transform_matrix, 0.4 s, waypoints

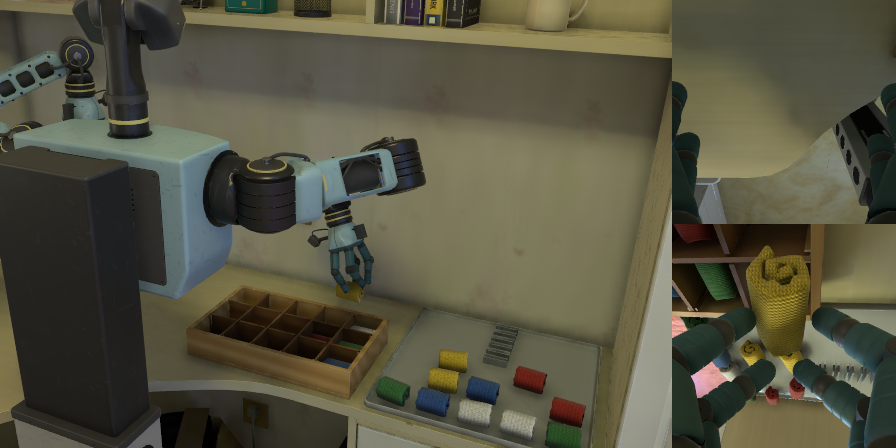R 467 -239 148, -17 -40 -90, 99 -10 -14, 32, tips 19 -24 130, 19 24 130, -19 14 128, -19 -13 128. L 310 342 394, 0 0 -100, 0 -100 0, 112, tips 19 66 131, 19 -66 131, -19 -66 131, -19 66 131. Base. Camera -772 -703 808, 86 36 -37, 40 -92 3
right matrix: 0.031 0.985 -0.168 0.467 0.910 -0.097 -0.403 -0.239 -0.414 -0.140 -0.900 0.148; gripper: 0.032; thumb: 0.019 -0.024 0.130; index: 0.019 0.024 0.130; middle: -0.019 0.014 0.128; ring: -0.019 -0.013 0.128
left matrix: 1.000 0.000 -0.002 0.310 0.000 -1.000 -0.001 0.342 -0.002 0.001 -1.000 0.394; gripper: 0.112; thumb: 0.019 0.066 0.131; index: 0.019 -0.066 0.131; middle: -0.019 -0.066 0.131; ring: -0.019 0.066 0.131
base: 0.000 0.000 0.000

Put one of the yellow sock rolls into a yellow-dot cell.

right matrix: 0.002 1.000 0.000 0.444 0.907 -0.001 -0.421 -0.212 -0.421 0.001 -0.907 0.136; gripper: 0.018; thumb: 0.019 -0.017 0.129; index: 0.019 0.013 0.127; middle: -0.019 0.013 0.127; ring: -0.019 -0.013 0.127
left matrix: 1.000 0.000 -0.001 0.311 0.000 -1.000 0.000 0.341 -0.001 0.000 -1.000 0.394
